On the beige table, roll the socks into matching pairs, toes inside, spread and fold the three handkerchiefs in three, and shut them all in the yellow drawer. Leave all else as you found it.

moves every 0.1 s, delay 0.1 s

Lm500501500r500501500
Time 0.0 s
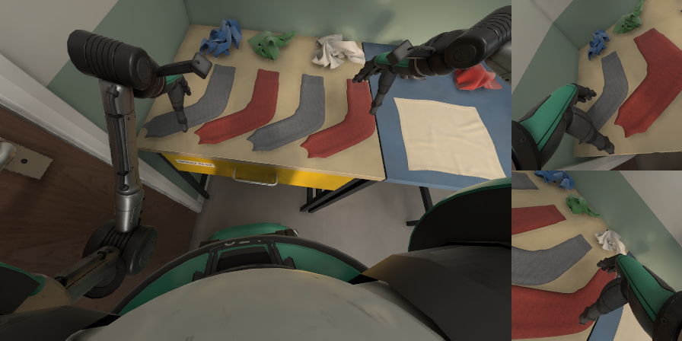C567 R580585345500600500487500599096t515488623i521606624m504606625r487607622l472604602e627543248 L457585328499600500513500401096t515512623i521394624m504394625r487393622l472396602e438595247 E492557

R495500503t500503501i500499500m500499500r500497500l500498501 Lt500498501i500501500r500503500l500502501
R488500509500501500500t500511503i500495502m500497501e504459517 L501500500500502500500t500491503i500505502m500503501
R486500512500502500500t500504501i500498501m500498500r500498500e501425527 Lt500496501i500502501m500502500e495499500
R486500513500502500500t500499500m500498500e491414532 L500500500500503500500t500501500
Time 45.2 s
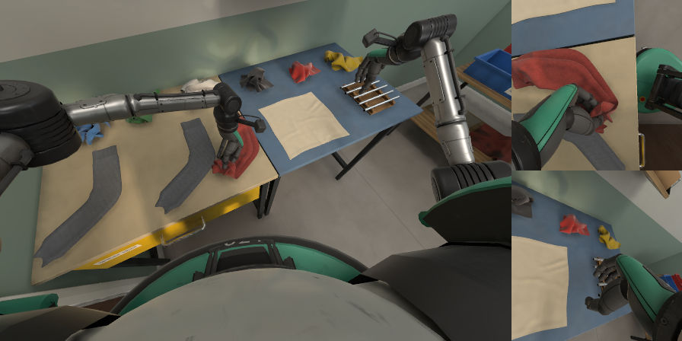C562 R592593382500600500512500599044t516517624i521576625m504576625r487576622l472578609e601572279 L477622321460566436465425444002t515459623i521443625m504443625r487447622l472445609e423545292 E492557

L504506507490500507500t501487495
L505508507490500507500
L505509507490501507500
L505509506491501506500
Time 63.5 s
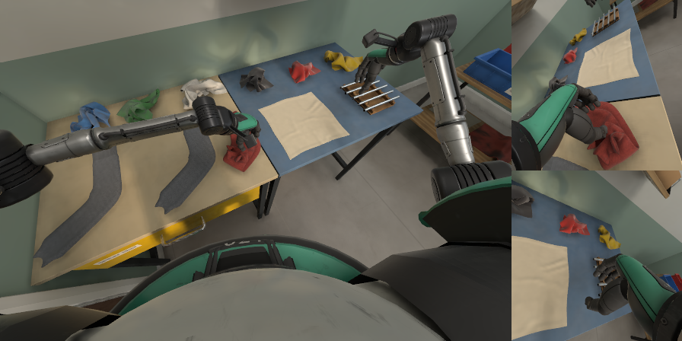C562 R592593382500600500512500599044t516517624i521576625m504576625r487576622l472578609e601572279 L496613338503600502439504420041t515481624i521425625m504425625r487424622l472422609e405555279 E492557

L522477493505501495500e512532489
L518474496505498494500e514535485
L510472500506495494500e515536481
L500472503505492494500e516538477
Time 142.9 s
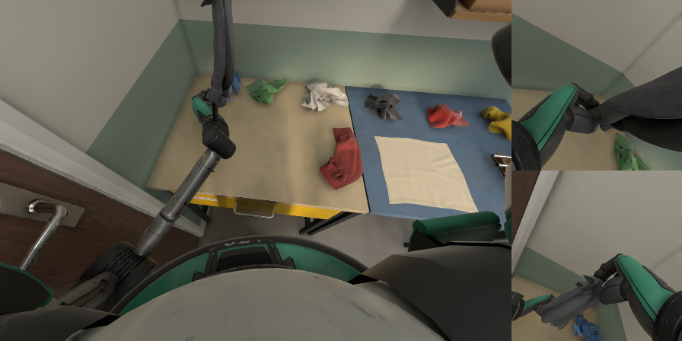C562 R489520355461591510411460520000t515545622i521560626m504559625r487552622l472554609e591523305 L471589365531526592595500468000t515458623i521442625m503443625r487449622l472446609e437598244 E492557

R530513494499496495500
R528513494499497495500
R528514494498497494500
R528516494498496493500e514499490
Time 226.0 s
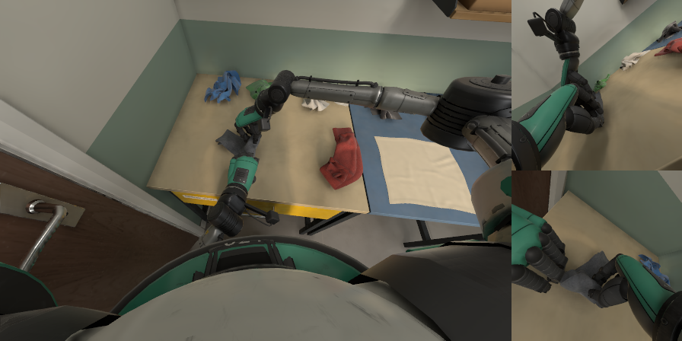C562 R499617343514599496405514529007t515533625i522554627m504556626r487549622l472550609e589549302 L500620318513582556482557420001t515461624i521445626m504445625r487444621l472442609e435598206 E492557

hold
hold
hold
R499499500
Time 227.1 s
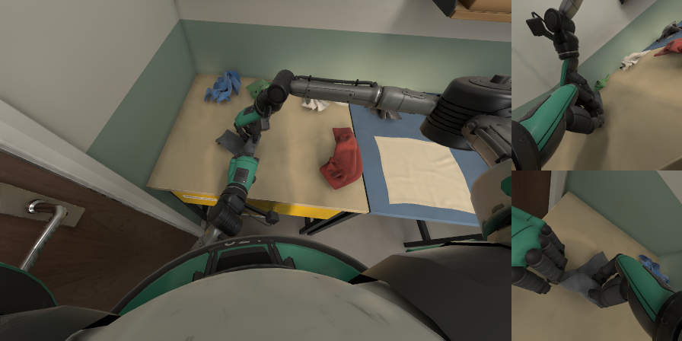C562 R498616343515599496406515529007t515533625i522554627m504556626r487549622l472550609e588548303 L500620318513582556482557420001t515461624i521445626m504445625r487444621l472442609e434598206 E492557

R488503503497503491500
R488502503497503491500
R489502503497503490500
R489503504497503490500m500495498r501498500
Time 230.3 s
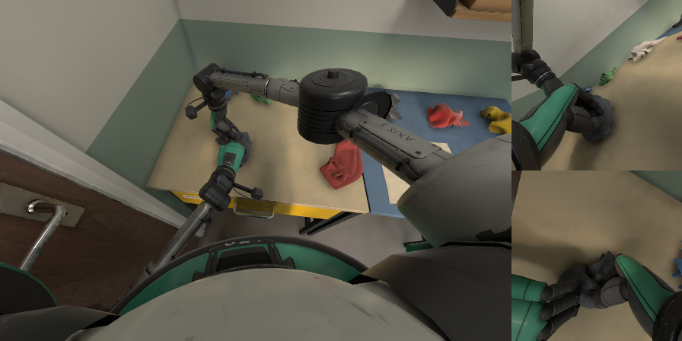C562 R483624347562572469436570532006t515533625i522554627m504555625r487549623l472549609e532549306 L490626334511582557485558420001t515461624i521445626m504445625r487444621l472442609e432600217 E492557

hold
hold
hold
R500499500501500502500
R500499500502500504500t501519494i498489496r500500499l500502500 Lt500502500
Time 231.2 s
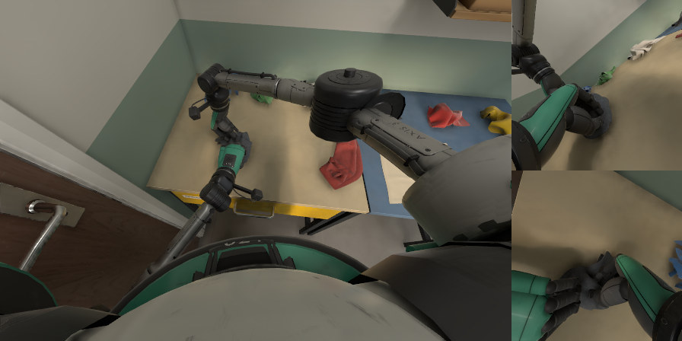C562 R483624348557577471431564535008t515533625i521556626m504557625r487553622l472554609e538550308 L489627334511582557485558420002t515462624i521445626m504445625r488444621l472442609e432600217 E492557

R499499500503500505500t500496499i500508498m500506499r501508499l501507500 Lr499500500
R499499500503500505500t500499500i500503500m500502500r500504500
R499499500502500505500t499492499i500507500m500507500r500508500l500508500
R498499500502500506500t499495499i500502500m500502500r500504500l500504500
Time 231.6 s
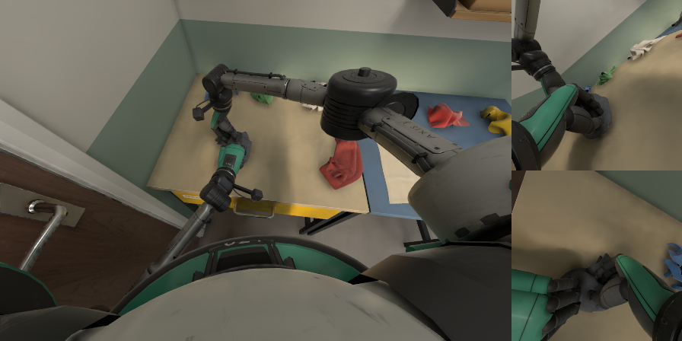C562 R482624348552582475427557537018t515530624i521564625m504563625r488562621l473564609e544550309 L489627334511582557485558420002t515462624i521445626m504445625r487445621l472442609e432600217 E492557

R497499501504500508500t499491499i500505500m500506500r500507500l500507500
R496498502506500511500t500498500i500502500m500502500r500503500l500503500
R495497502506500513500t500498500i500504500m500504500r500504500l500504500
R494496502506500513500t501499501i500503500m500503500r500503500l500503500
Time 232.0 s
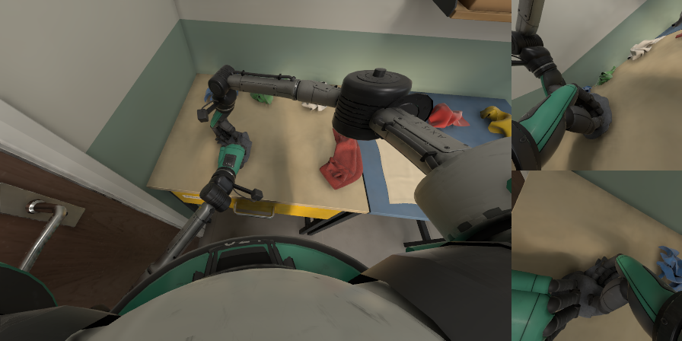C562 R481624348542588480421547540031t514522624i521569625m504569625r488569622l473571609e551551309 L490627334511582557485558420002t515462624i521445626m504445625r487445621l472442609e432600217 E492557

R494496502506500512500l500503500
R496495502506500512500t500498500i500503500m500503500r500503500l500503500 Lt500502500
R499493501505500512500t500497500i500504500m500504500r500504500l500505500
R501491499505500512500t500498500i500503500m500502500r500502500l500502500
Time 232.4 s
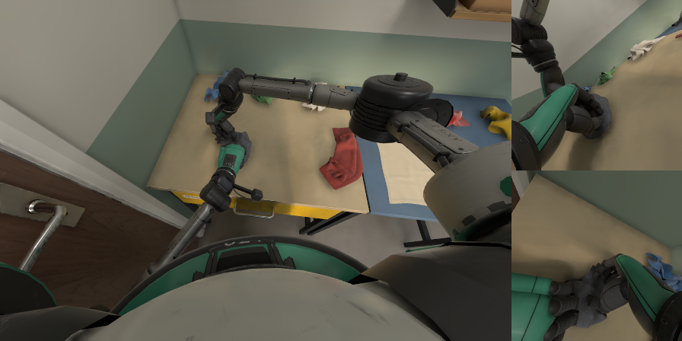C562 R478623350526596488414529543036t515521625i521572625m504572625r488573622l473574609e560553309 L489627334511582557485558420002t515462624i521445626m504445625r487445621l472442609e432600217 E492557

R503488498505500512500t500494500i500506500m500506500r500506500l500506500e526499497
R503486498505500511500t500498500i500502500m500502500r500502500l500502500
R504482499506500511500t500493500i500507500m500507500r500507500l500506500
R503483499505500510500m500506500l500505500 Lt500501501
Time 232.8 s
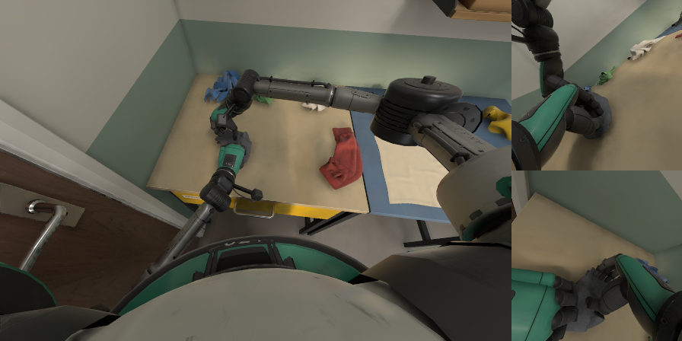C562 R478618350510599495411511544046t515516624i521577625m504577625r488578622l472580610e571553308 L489627334511582557485558420002t515462624i521445626m504445625r487445621l472442609e432600217 E492557

R503488500503500507500t500495500r500505500
hold
hold
L500500500t500501500
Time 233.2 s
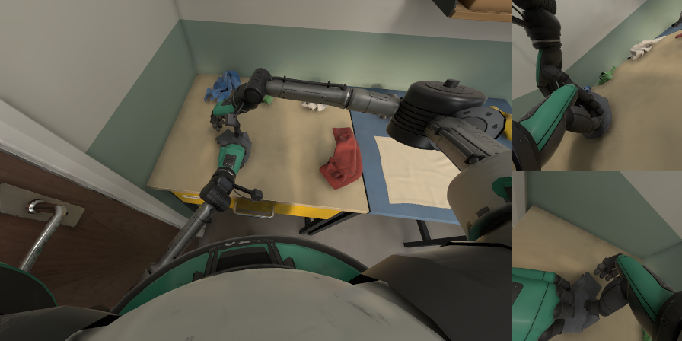C562 R479613350500600500411500545056t515511624i521582625m504583625r488583622l472585609e577553306 L489627334511582557485558420002t515462625i521445626m504445625r487445621l472442609e432600217 E492557

hold
hold
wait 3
R501500500 L501500500
R503500500500501500500 L502500500 B500500503
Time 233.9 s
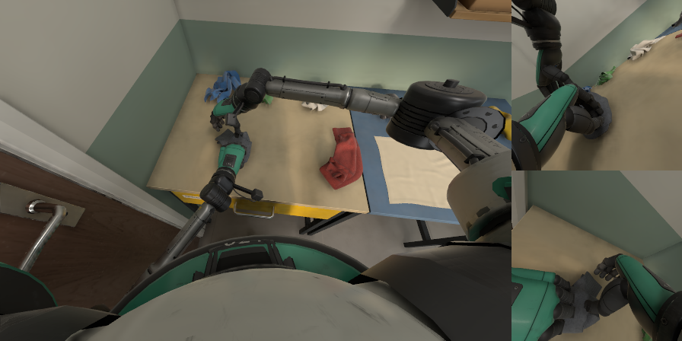C562 R479614350500600500411500545057t515511624i521582625m504583625r488583622l472585609e577553306 L490627334511582557485558420002t515462624i521445626m504445625r487445621l472442609e432600217 E492557

R506500500 L504500500500501500500 B500500506
R508500500500502500500 L506500500500502500500 B501500509
R510500501500503500500 L509500500500503500500 B501500511
R511500501500503500500 L511500500500503500500 B501500513
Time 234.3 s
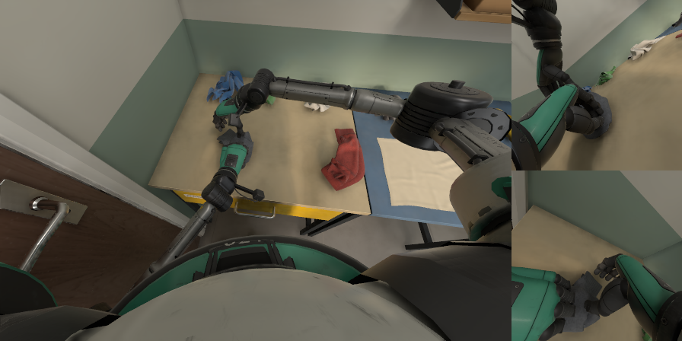C562 R481614350500600500412500547057t515511624i521582625m504583625r488583622l472585609e579553305 L491628334512582556483558420002t515462624i521445626m504445625r487445621l472442609e433600218 E492557

R514500501500503500500 L512500500500503500500 B501499516
R516499500500504500500 L513499499500503500500 B502499518
R518500500500504500500 L515500499500504500500 B502499520
R519500501500504500500 L517500499500505500500 B502500522
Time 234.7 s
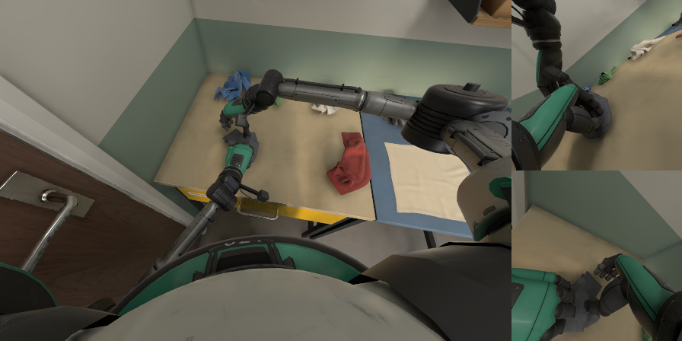C562 R487613350500600500414500551057t515511624i521582625m504583625r488583622l472585609e584553303 L497627334514582556480558421002t515462624i521445626m504445625r487445621l472442609e433600220 E492557

R520500500500504500500 L517499499500505500500 B502499524
R521499499500505500500 L517499498500505500500e499500510 B502499524
R521500499499505500500 L518500497500505500500 B502499524
R521500499499505500500e516494493 L518500497500505500500 B502500525
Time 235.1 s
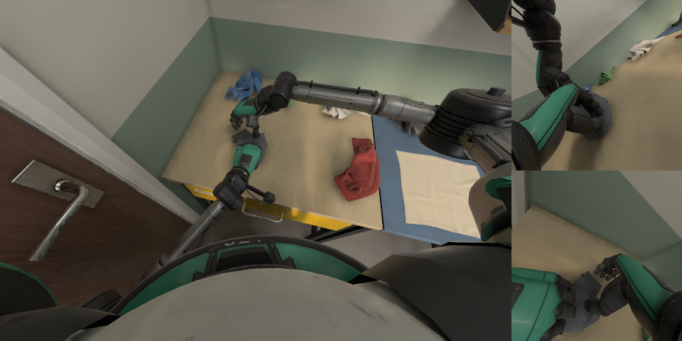C562 R495613350500600501417499556057t515511624i521582625m504583625r488583622l472585609e591552300 L504628333518582555474557422002t515462625i521445626m504445625r487445621l472442609e434600223 E492557

R521500498500505499500 L518499497500505499500t499500500 B503499525
R520500498500505499500 L517499497500505499500t499500500 B503499524
R520500498500505500500 L517500497500505500500t500500499 B502499523
R519500498500504500500 L516500496500505500500t501500500 B501500522
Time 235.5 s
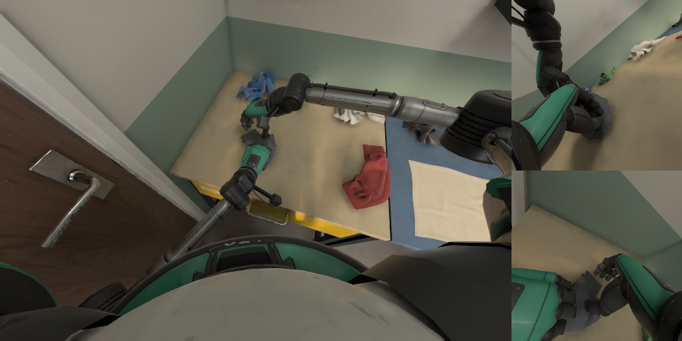C562 R504614349500600500422500562057t515511624i521582625m504583625r488583622l472585609e597550296 L511627332522582553469558424002t514462624i521445626m504445625r487445621l472442609e435601226 E492557

R517499497500504500500 L514499496500504500500 B502500521
R515499497499504500500 L513499497500504500500 B502500519
R513500498499503500500 L511500497500503500500 B502499516
R512501498500502500500 L510500498500503500500 B501499514
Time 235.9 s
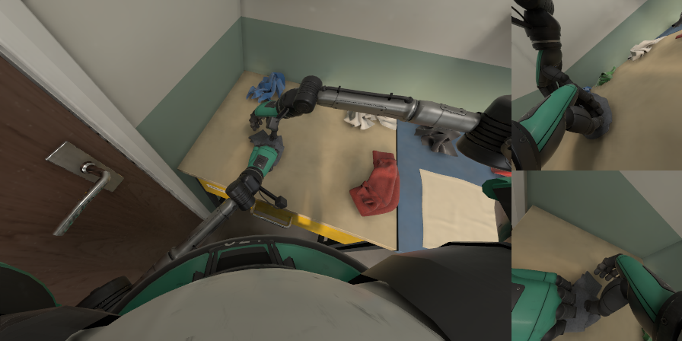C562 R511613349500600500425500567057t515511624i521582625m504583625r488583622l472585609e602549293 L517627330525582552465557426002t515462624i521445626m504445625r487445621l472442609e436601228 E492557

R510500498500502500500 L508500497 B501499512
R507500498500502500500 L506499498500502500500 B500500509
R504499499 L504499498 B500500505
hold
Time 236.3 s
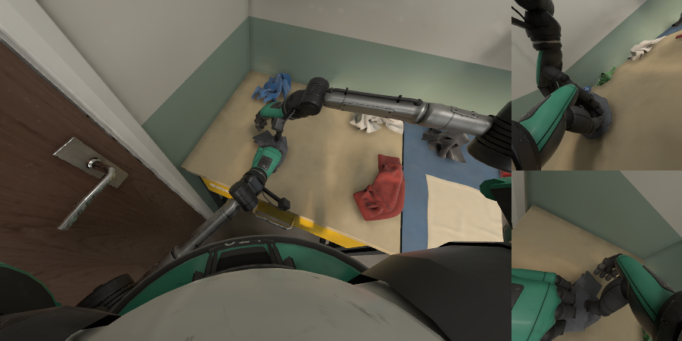C562 R514614348500600500427500569057t515511624i521582625m504583625r488583622l472585609e605549291 L520627329526582551462557427002t515462624i521445626m504445625r487445621l472442609e436601229 E492557

hold
hold
hold
hold
R501499499501499501500t500498500i500502500m500501500r500501500l500502500 L500492499
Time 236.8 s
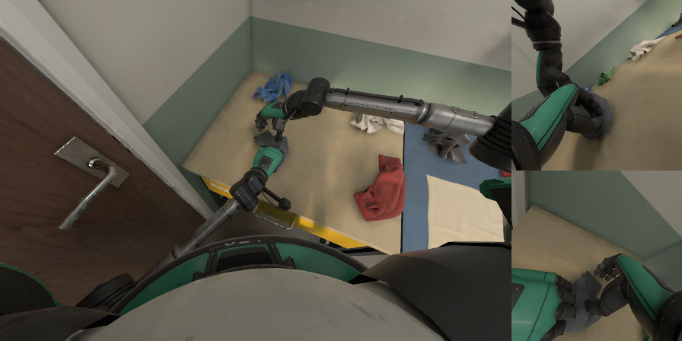C562 R514613348500600500427500569057t515511624i521582625m504583625r488583622l472585609e605549291 L520627329526582551462557427002t515462624i521445626m504445625r487445621l472442609e437601229 E492557

R503498498502499502500m500502500r500502500 L499485497
R507498496502499503500t500498500i500503500r500502500l500502500 L498482495
R509499494503499503500t500498500m500502500r500502500l500502500 L497484493
R514502490504499504500t500496500i500504500m500504500r500504500l501501500 L494486487500497500500
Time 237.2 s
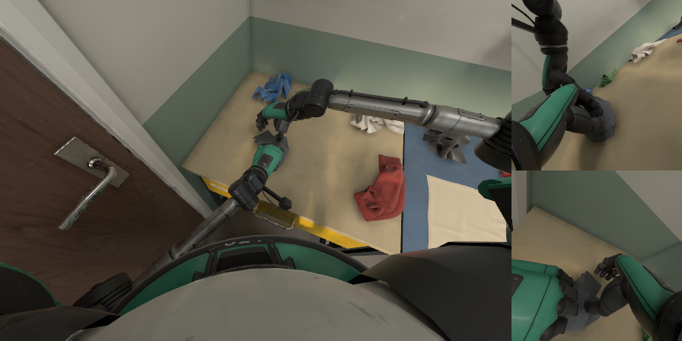C562 R516613347498600502426497568060t515509624i521584625m504585625r488585622l472587609e607548289 L520623328526582551462557427002t515462624i521445626m504445625r487445621l472442609e435601229 E492557

R520505485505499506500t500497500i500502500m500502500r500502500l500502500 L491488479500494500500
R529509478505499507500t500495500i500505500m500505500r500505500l500504499 L486490469500492500500
R533510475505499506500 L484491464500493500500
R523508482503499504500 L488495474500495500500e494495471
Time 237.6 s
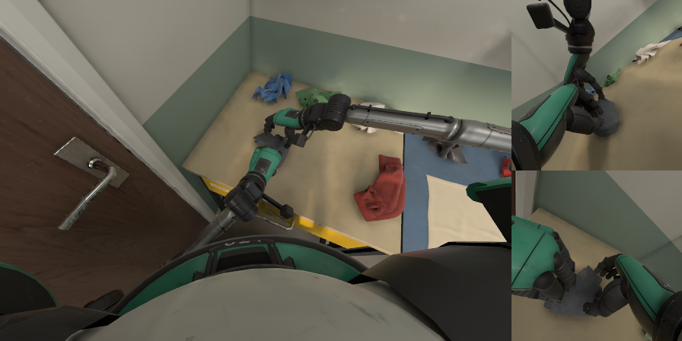C562 R523615342490599509426487566068t515506625i521588625m504588625r488588622l472590609e616547279 L516618320523582552467557425002t515462624i521445626m504445625r487445621l472442609e435600219 E492557

R509503493 Le496498489
R500501500
hold
L500499500
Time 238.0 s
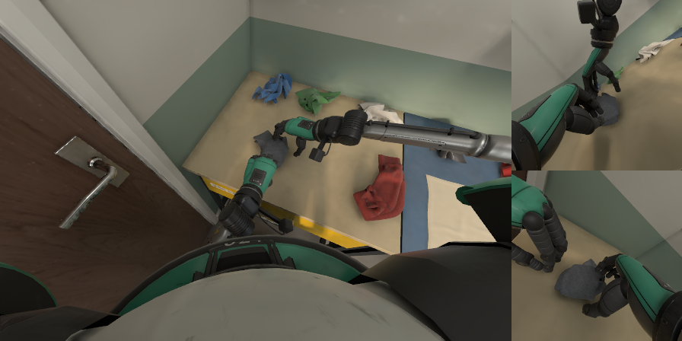C562 R529617338487598511426482565073t515503625i521591625m503591625r487591622l472593608e620544273 L513617314521582553471557424002t515462624i521445626m504445625r487445621l472442609e433599212 E492557

hold
hold
hold
hold
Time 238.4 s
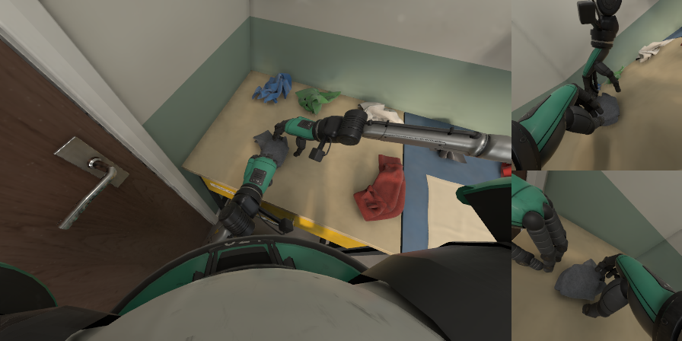C562 R529617337487598511426483565073t515503625i521591625m503591625r487591622l472593608e620544273 L513616314521582553471557424002t515462624i521445626m504445625r487445621l472442609e433599212 E492557

R500510499500499500500
R500519497500497500500
R500525495500496500500
R500522497501497500500
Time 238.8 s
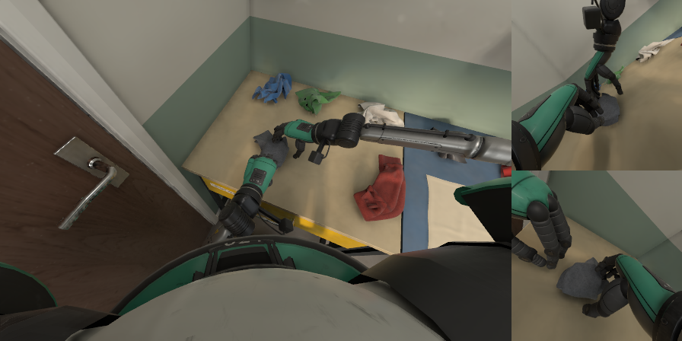C562 R529621337487599511425483564073t515503625i521591625m503591625r487591622l472593608e619546273 L513617314521582553471557424002t515462624i521445626m504445625r487445621l472442609e433599212 E492557

R500518497500497500500
R499512498500497500500t500502500i500497500m501497500r500498500l500498501
R500507499t500503500m501499500r500494500l500495501
R500503499501499501500t501509500i500494500m500497500r500494500l500495501 L500500500
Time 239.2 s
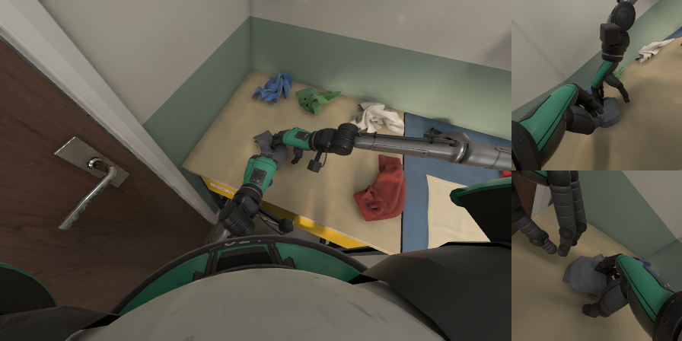C562 R529628336486598511422482560073t515503625i521591625m504591625r487591622l472592608e618548274 L513616314521582553471557424002t515462624i521445626m504445625r487445621l472442609e433599212 E492557

Rt500503500m500495500r500497500
R501501499501500501500t500504500i500494500r500496500l500497500
R501502500t500502500i500495500m500495500
R500502500501501501500t500504500i500494500m500495500r500495500l500495500
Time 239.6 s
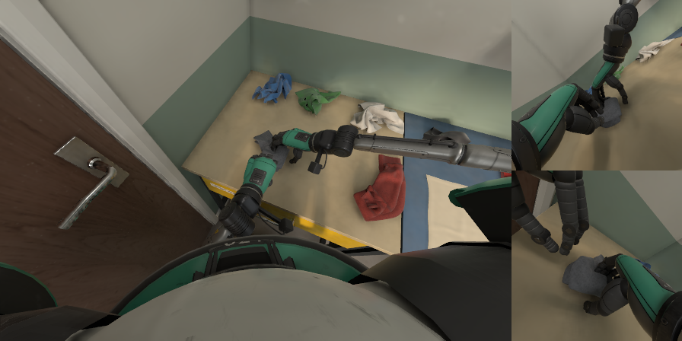C562 R529628336484598512422480559063t515509625i521586625m504588625r488586622l472587609e618548274 L513617314521582553471557424002t515462624i521445626m504445625r487445621l472442609e433599212 E492557

Rt500504500i500494500m500495500r500496500l500497500
R500501500501500502500t500504500i500494500m500495500r500495500l500495500
Rt500504500i500495500m500495500r500496500
R500502500500500501500t500504500i500495500m500495500r500495500l500495500
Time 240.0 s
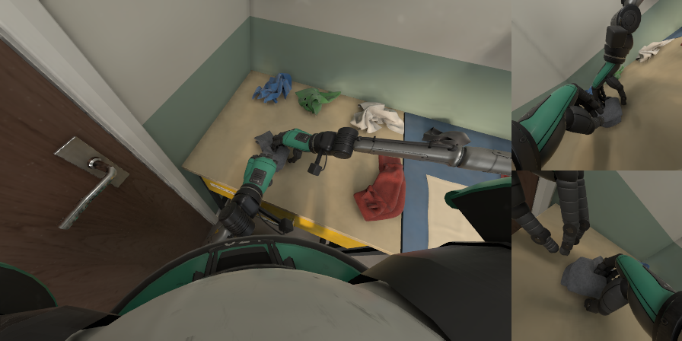C562 R528628336482597514422477559054t515513625i521581625m504583625r488580622l472581609e618549273 L513617314521582553471557424002t515462624i521445626m504445625r487445621l472442609e433599212 E492557

R499501500501500501500t500504500i500495500m500495500r500496500
R499501501501500501500t500504500i500495500m500495500r500495500l500495500
R499501501501500501500t500504500i500495500m500495500r500496500
R499501501t500504500m500493500r500494500l500495500
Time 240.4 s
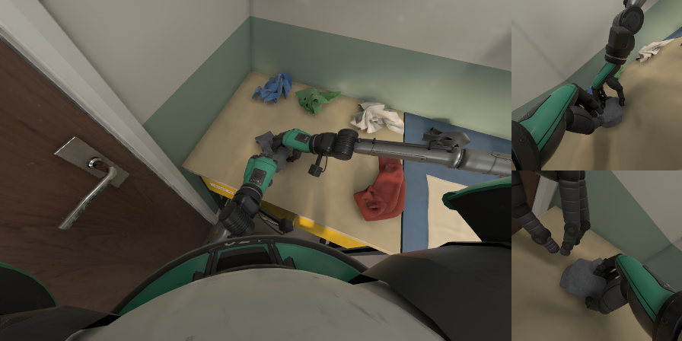C562 R528628336480597516423475558045t515518625i521577625m504578625r488575622l472576609e618550273 L513617314521582553471557424002t515462624i521445626m504445625r487445621l472442609e433599212 E492557

R499501501500501501500t500504500i500495500m500495500
R499501501501501502500t500505500i500493500m500493500r500494500l500495500
R498501501t500505500i500495500m500495500
R498501502501500501500t500505500i500493500m500493500r500494500l500495500
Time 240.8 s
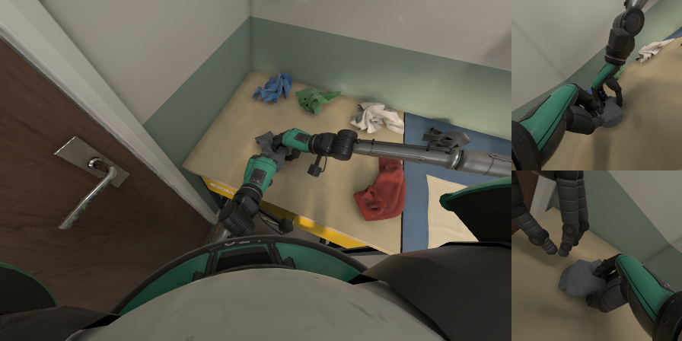C562 R527628337478596517424472558036t515522625i521573625m504573625r487569622l472571609e618551273 L513617314521582553471557424002t515462624i521445626m504445625r487445621l472442609e433599212 E492557

R498501502501500501500t500506500l500496500
R498501502t499506500i500495500m500495500r500494500l500495500
R498501502500500501500t499507500i500494500m500494500l500496500
R497501503501500501500t499507500i500494500m500492500r500495499l500495500
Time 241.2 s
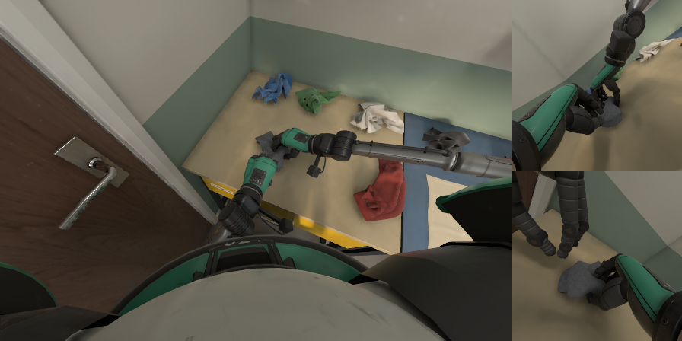C562 R526628338476595519424470557027t516526625i521568626m504568626r487563622l472565609e618552273 L513617314521582553471557424002t515462624i521445626m504445625r487445621l472442609e433599212 E492557

R497502503501500502500t500508499i500493499
R497502503t500503499i500492499m501493499r500495500l501495500
R497502504501500501500m501493499r500495500l501495500
R496502504501500501500i500494500m500493499r500495500l500495500
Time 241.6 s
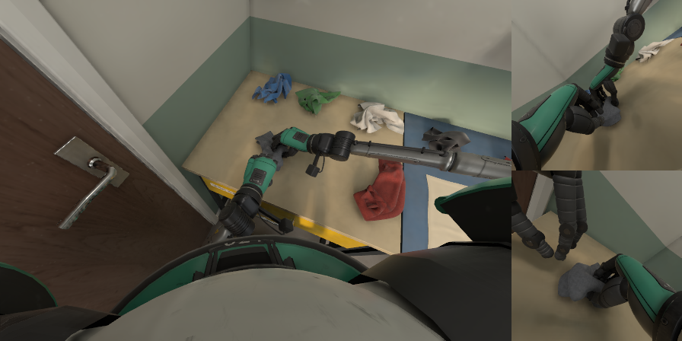C562 R525628339474594520425467557019t515529626i521563626m504562626r487558622l472560609e617553273 L513617314521582554471557424002t515462624i521445626m504445625r487445621l472442609e433599212 E492557

Ri500494500m500494500r500494500l500495500
Ri500493500m500494500r500495500l500495500
Ri500492499m500493499r500494500l500495500
Ri500491499m500497499l500495500
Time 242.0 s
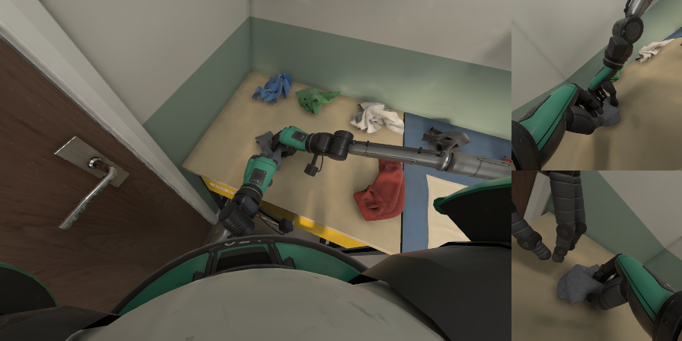C562 R523628340473594521425466556017t515525626i521558627m504557627r487551622l472553609e617554273 L513617314521582554471557424002t515462624i521445626m504445625r487445621l472442609e433599212 E492557

Rt500509498i499495498m500497498l500497500
Rt500517496i499491497m501495498
Rt501525493i499488495m501493497
Rt502527492i499486495m501492497
